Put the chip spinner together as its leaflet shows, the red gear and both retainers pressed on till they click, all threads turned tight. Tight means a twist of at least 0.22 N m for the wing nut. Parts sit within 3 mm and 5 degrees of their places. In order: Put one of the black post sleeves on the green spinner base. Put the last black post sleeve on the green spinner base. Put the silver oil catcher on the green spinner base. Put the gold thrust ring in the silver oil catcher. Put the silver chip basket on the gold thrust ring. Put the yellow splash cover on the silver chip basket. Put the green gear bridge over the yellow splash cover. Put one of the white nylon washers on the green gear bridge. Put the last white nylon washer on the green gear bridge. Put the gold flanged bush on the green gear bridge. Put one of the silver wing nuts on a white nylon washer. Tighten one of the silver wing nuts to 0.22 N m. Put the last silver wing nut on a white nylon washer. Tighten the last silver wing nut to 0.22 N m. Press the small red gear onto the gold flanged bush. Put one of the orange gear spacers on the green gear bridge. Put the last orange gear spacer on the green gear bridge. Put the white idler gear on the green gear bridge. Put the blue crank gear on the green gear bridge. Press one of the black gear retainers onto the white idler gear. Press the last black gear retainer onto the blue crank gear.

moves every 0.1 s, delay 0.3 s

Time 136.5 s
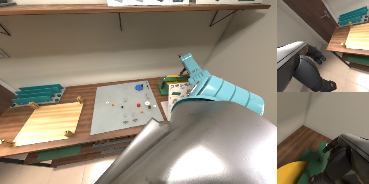C547 R611627422495595530599502510052t515502624i515593625m506544574e578574332 L363561219500600500589500455060t515491625i523416626m507415626e397553149 E451548

Rt500491500i500509500
Rt500488499i500511499
Rt500490498i500509498
hold
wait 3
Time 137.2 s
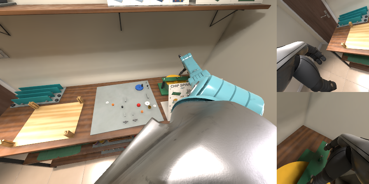C547 R611627422495595530599502510069t515490623i515604624m506544574e578574332 L363561219500600500589500455060t515491625i523416626m507415626e397553149 E451548

R490493499499497500500t500506502i500497501
R479487498498493499500t500513502i500492501
R465489496497490499500t500516500i500487501
R455495496497489499500t500513497
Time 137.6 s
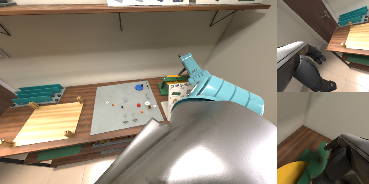C547 R609626422495595529599502511070t515489623i515603625m506544574e578575332 L363560219500600500589500455060t515491625i523416626m507415626e397553149 E451548

R448500495496488499500t500510492
R444503495496487499500t501511484i500495491
R443504494496486500500t501510485i500491484e494508498
R444504492497486500500t501510489i501490483
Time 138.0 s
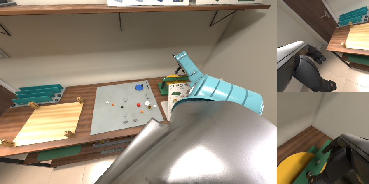C547 R592623420493597524596500526045t515506621i515589626m506544574e579579328 L363561219500600500589500455060t515491625i523416626m507415626e397553149 E451548

R445504487497487499500t500504496i502491489
R446505483496487499500t500503499i501497496
R449504477496486498500t500503500i500497499
R453505470496486498500t500501500e501510490
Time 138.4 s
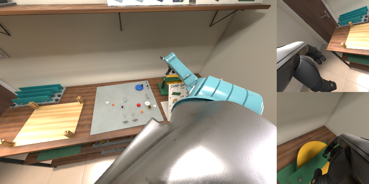C547 R568625416491598518590500545027t516518607i516578609m506544574e576583327 L363560219500600500589500455060t515491625i523416626m507415626e397553149 E451548

R458505463497486498500t500502499i500496499m500500499e505509487
R463505459497487499500t500500499i500498500m500500501e507509485
R468504455497487498500i500498499m500500499
R472505451496487498500t500504499i501495498m500500498
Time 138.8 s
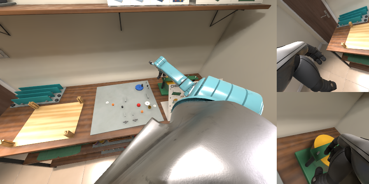C547 R548627404491599512579500561024t516520607i516574608m506544574e576588323 L363561219500600500589500455060t515491625i523416626m507415626e397553149 E451548

R475505449496486497500t500499501i500499500m500501500
R478507449497486497500t500502500i500497500m500500499e512505482
R483514451497487497500t500499501i499502502m500500502e513504481
R489525455497487497500e513503479
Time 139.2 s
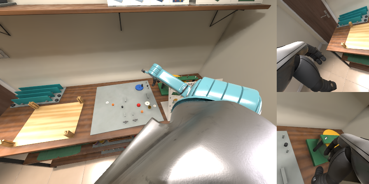C547 R536629384493600506566500575020t516522606i517570606m506544573e579592315 L363561219500600500589500455060t515491625i523416626m507415626e397553149 E451548

R500538468497487497500i500502500m500500501e516501478
R509547482498487497500e517497480
R515548494498488497500e515496486
R517543500499489498500e511495491
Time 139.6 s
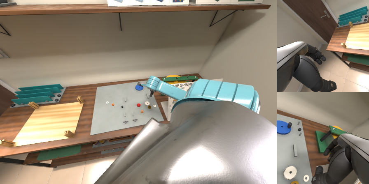C547 R532638366497600502550500587021t516522607i517572608m506544574e585593307 L363561219500600500589500455060t515491625i523416626m507415626e397553149 E451548

R515534503499493499500
R511525502
R506514501
hold
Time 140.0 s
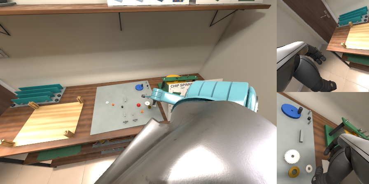C547 R538656364500600500537500593022t516521607i517572607m506544574e589591303 L363560219500600500589500455060t515491625i523416626m507415626e397553149 E451548

hold
hold
R500515500
R500529500
R500530500501500500500
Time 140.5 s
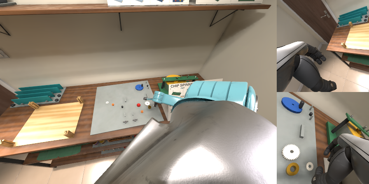C547 R540660365500600500536500593022t516521607i517572607m506544574e589592302 L363560219500600500589500455060t515491625i523416626m507415626e397553149 E451548

R500522500
R500516499
R500512499
R500508500
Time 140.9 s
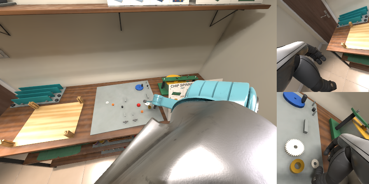C547 R540670365500600500537500593022t516521607i517572607m506544574e585596300 L363560219500600500589500455060t515491625i523416626m507415626e397553149 E451548

R500505500
R500503500
R500501500
hold
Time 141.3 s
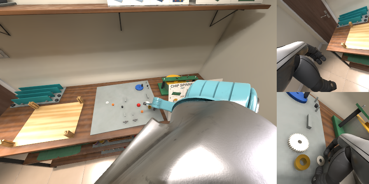C547 R540674365500600500537500593022t516521607i517572607m506544574e584598299 L363560219500600500589500455060t515491625i523416626m507415626e397553149 E451548

Rt501503500i500498501
Rt501505500i500496501
Ri500495501
Ri501495500
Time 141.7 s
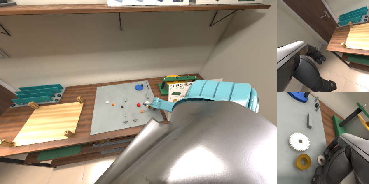C547 R540675365500600501537500593021t516522607i517572607m506544574e584598299 L363560219500600500589500455060t515491625i523416626m507415626e397553149 E451548

Rt500502500i501495500
Ri501495500
Rt500502500i500495500
Rt500503500i500495500
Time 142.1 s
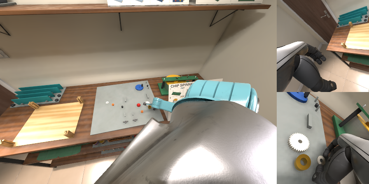C547 R540675365500600501537499593014t517526607i518566608m506544574e584598299 L363560219500600500589500455060t515491625i523416626m507415626e397553149 E451548

Rt500504500i500495500
Rt500499500i500499500
Rt501501499i501498499m500500499
Rt501502498i501497498m500500497
Rt501504498i501496498
